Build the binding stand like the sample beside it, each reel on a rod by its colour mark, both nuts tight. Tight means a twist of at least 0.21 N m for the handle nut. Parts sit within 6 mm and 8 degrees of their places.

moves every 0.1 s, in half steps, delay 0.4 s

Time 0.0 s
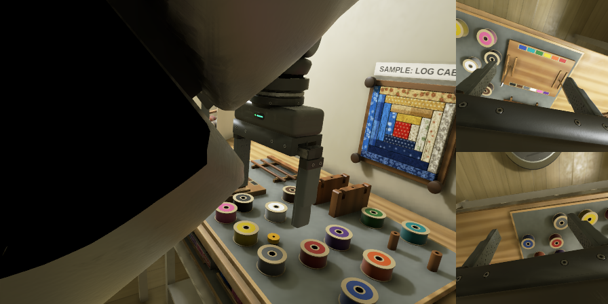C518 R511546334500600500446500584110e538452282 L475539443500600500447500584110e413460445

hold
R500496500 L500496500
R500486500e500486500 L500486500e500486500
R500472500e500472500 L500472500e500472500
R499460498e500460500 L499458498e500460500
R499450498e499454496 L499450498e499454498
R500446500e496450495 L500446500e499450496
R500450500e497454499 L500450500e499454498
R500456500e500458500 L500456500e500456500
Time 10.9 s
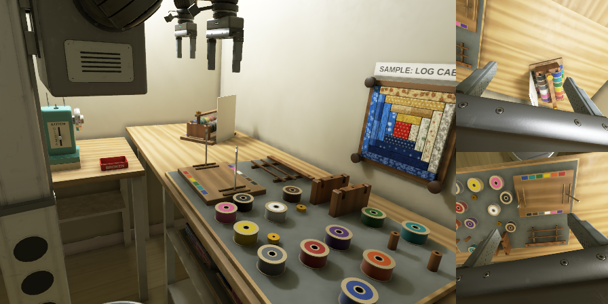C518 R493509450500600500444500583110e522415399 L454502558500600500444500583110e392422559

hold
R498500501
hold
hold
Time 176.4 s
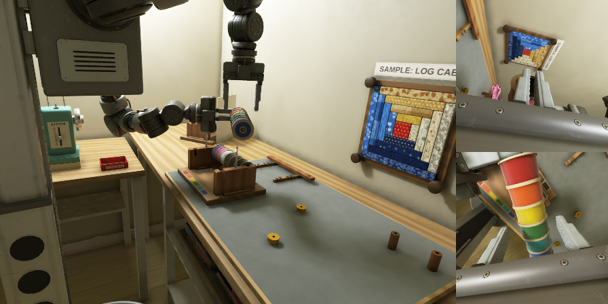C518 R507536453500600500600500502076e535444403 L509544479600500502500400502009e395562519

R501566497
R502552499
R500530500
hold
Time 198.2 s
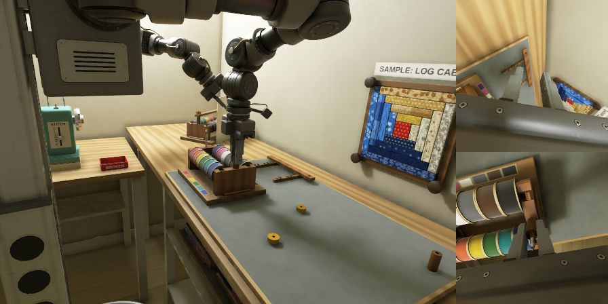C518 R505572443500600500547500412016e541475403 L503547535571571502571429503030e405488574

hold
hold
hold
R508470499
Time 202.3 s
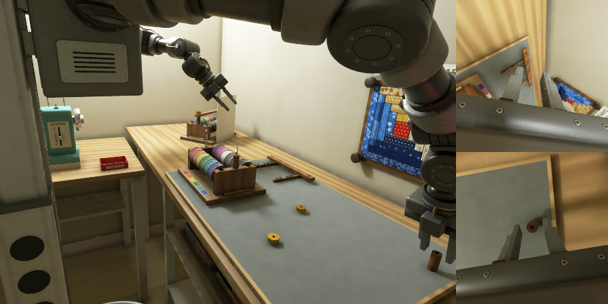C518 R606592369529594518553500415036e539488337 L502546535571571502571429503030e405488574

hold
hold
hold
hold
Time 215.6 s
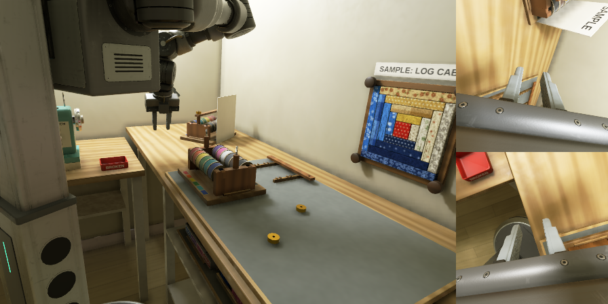C518 R437564503487594532593500537036e501471483 L442544551564571530563429532030e343485562

R580470498495498497500
R601482498492498496500
R613492498492498496500
R613500498492498496500
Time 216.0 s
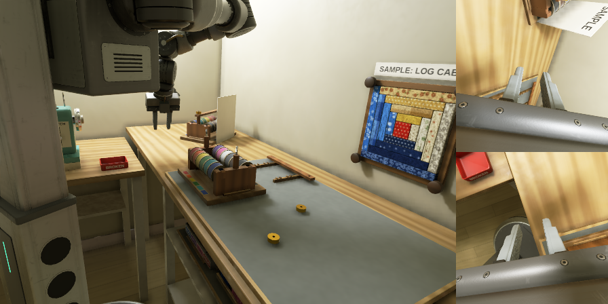C518 R439563503488594531593500537041e502470483 L442544551564571530563429532030e343485562

R611504498492498496500
R613506498490496495500e566488440
R611508496490496495500
R611510496492498496500
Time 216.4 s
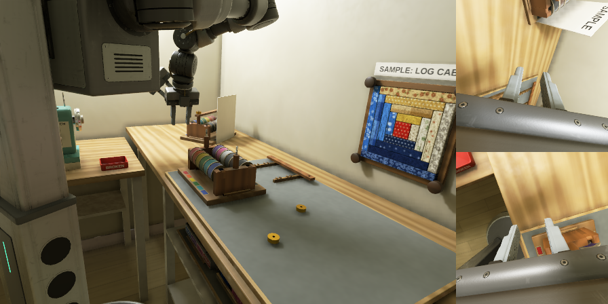C518 R458559502489596527592500538042e519465473 L442543551564571530563429532030e343485562

R611514496492498496500
R613516498492498496500
R613516498492498496500
R609518497492498496500
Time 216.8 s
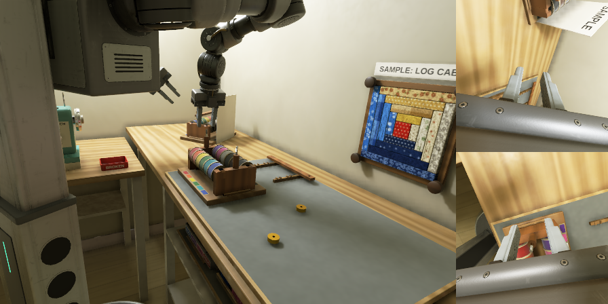C518 R481560502492598520591499540042e533464461 L442544551564571530563429532030e343485562

R609520497492498494500
R611522496492498494500e513502481
R611524498492498496500
R609526499492496496500
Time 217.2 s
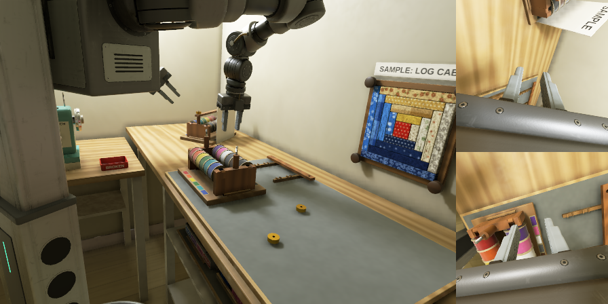C518 R504563502493599515591500542042e543465450 L442544551564571530563429532030e343485562

R609530497492496496500
R609532497492498494500
R601540498492498494500e494540515
R590544499492498496500e490552520
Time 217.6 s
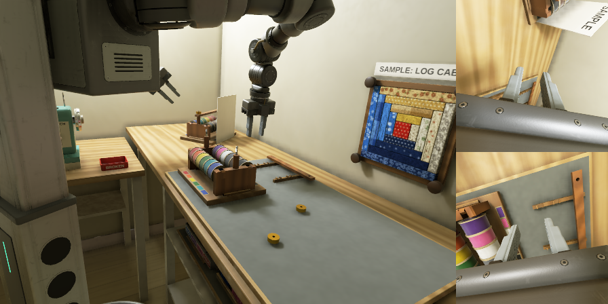C518 R529568501496600508590500544042e546467445 L442543551564571530563429532030e343485562

R563544500495498497500e489552518
R537536498497498497500e492542513
R515524499
R503508501499500498500
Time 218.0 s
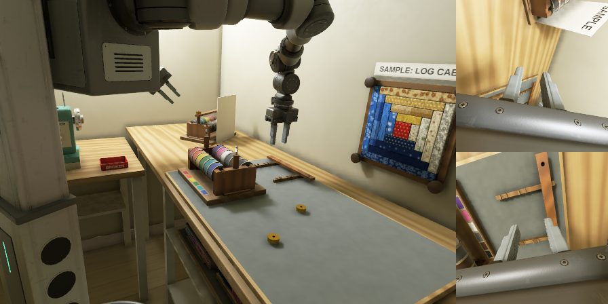C518 R548574501499600503589500545042e546472446 L442544551564571530563429532030e343485562

hold
hold
hold
R501534497
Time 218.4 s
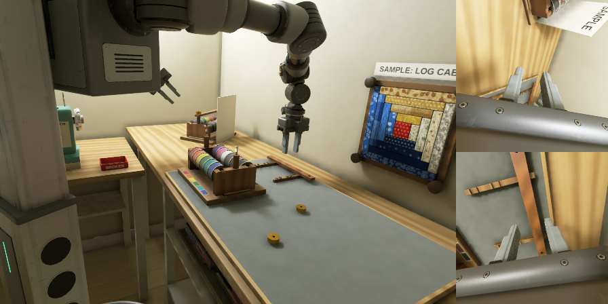C518 R558582501500600500589500547042e544481449 L443544551564571530563429532030e343485562

R503568497
R501580497
R501562502
R498536501
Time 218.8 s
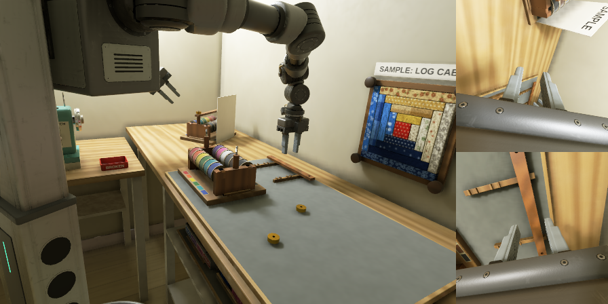C518 R558582501500600500589500546042e543482450 L442544551564571530563429532030e343485562

hold
R500500500
R500498500500498500460
R500500500500498500460
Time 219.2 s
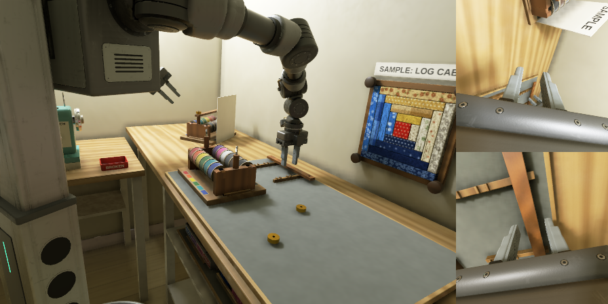C518 R558595501500600500589500546042e540491452 L443544551564571530563429532030e343485562

R500502500500500500460
hold
hold
hold
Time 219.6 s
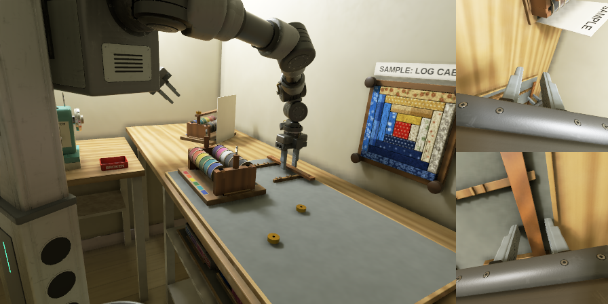C518 R558597501500600500588500547041e539492453 L442543551564571530563429532030e343485562

hold
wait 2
R494472496
R485442492
R465420482
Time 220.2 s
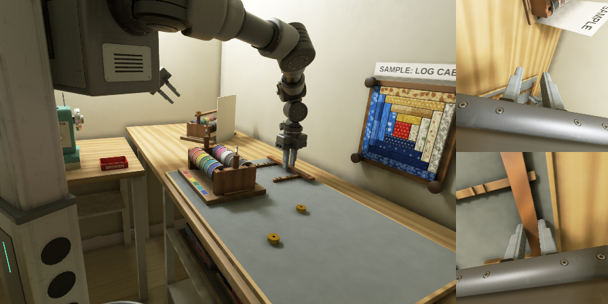C518 R558597501500600500588500547021e539492453 L442544551564571530563429532030e343485562

R441420469
R428422461
R421428459
R418434458
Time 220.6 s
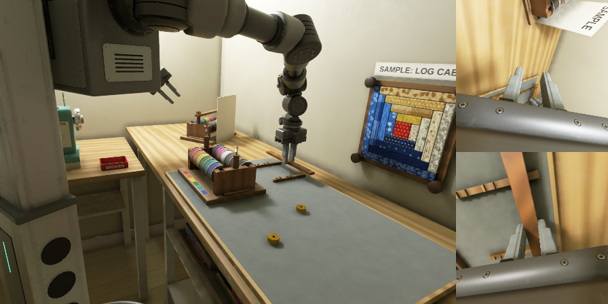C518 R554588499500600500588500547021e544484448 L443544551564571530563429532030e343485562

R416440457
R413444455
R411446454
R408448453e499462496
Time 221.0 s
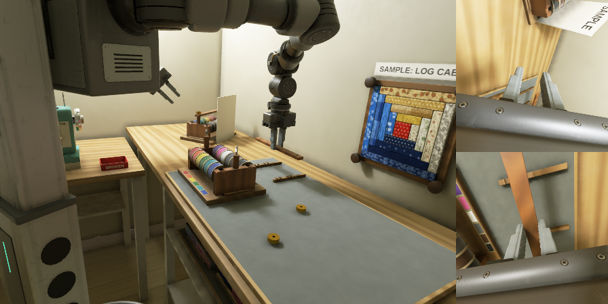C518 R541574492501600500588499547021e549475441 L442543551564571530563429532030e343485562

R406452452
R404456452
R404460452
R404472452
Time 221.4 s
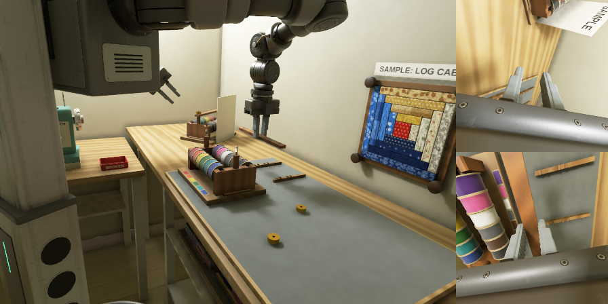C518 R521562482501600501588499547021e551466436 L442544551564571530563429532030e343485562

R409484455e465472552
R432504466e466476549
R459518478e476494535
R482520489e489508518
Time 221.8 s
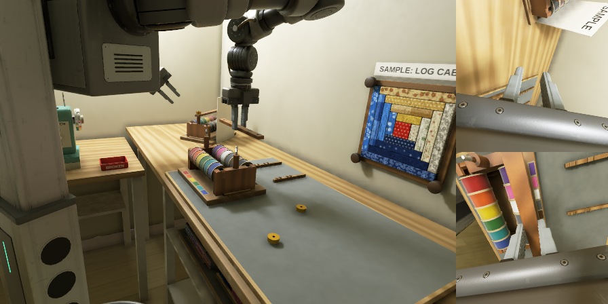C518 R502554472500600501588499547021e548461440 L442544551564571530563429532030e343485562

hold
hold
hold
hold
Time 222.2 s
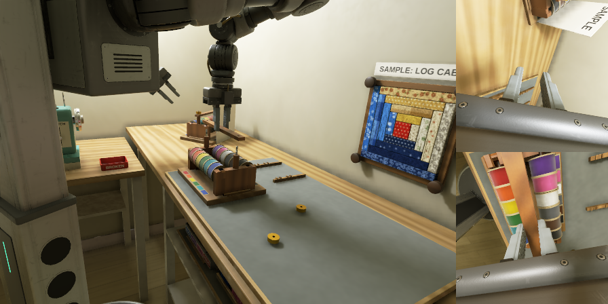C518 R492555467500600500588500547021e543458447 L442544551564571530563429532030e343485562

hold
hold
R500504500
R499508498
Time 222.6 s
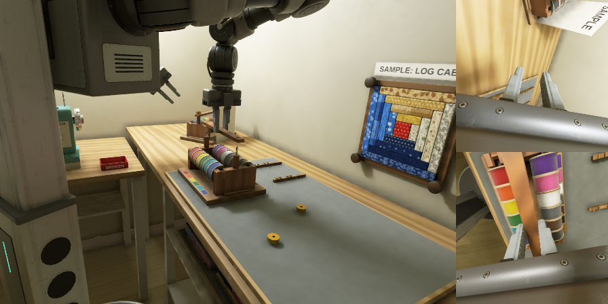C518 R492556467500600500589500547021e543459448 L442543551564571530563429532030e343485562

R497512499
R498512501
R500512500
R500510500
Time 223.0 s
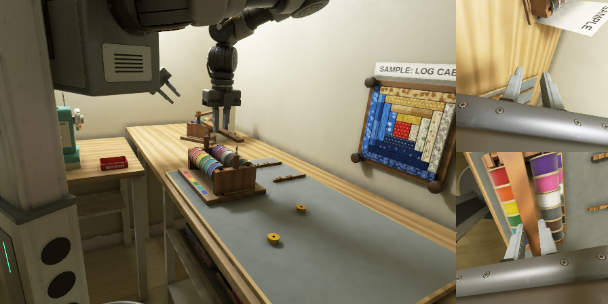C518 R492556467500600500588500547021e543459448 L442544551564571530563429532030e343485562

R500510500
R500510500
hold
hold
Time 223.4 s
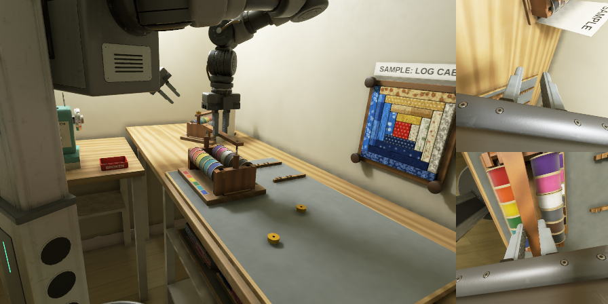C518 R492559467500600500588500547021e543461449 L442544551564571530563429532030e343485562

R500500500
hold
hold
hold
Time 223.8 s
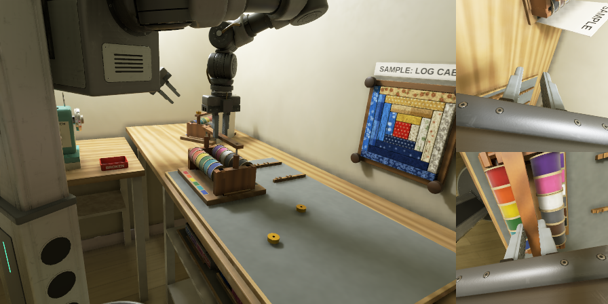C518 R492561467500600500588500547021e543463449 L442544551564571530563429532030e343485562

R500502500
R500506500
R499510498
R499512498
R500512500
R500512500
R500512500
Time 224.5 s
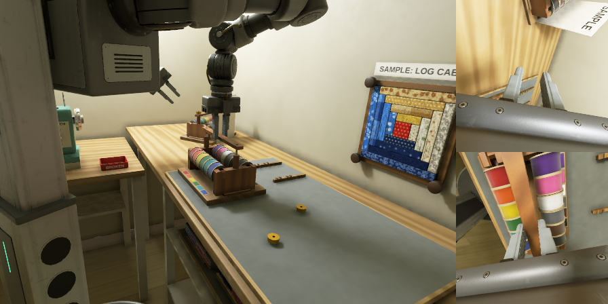C518 R492561467500600500588500547021e543464449 L442544551564571530563429532030e343485562

R500510500
R499498498
R499496498
hold
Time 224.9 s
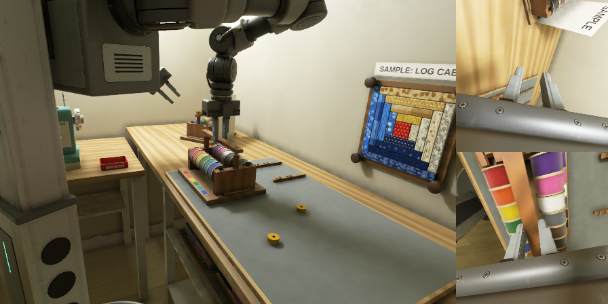C518 R492564467500600500589500547021e543466450 L442544551564571530563429532030e343485562

hold
hold
hold
hold
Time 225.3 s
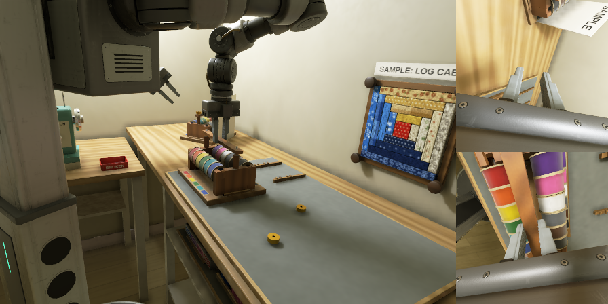C518 R492564467500600500589500546021e543467450 L442544551564571530563429532030e343485562

hold
R500500500
R502502499
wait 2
R499502498
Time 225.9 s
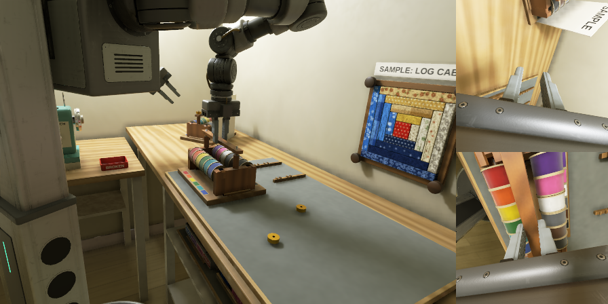C518 R492564467500600500589500546021e543466450 L442544551564571530563429532030e343485562

hold
R499502498
hold
hold
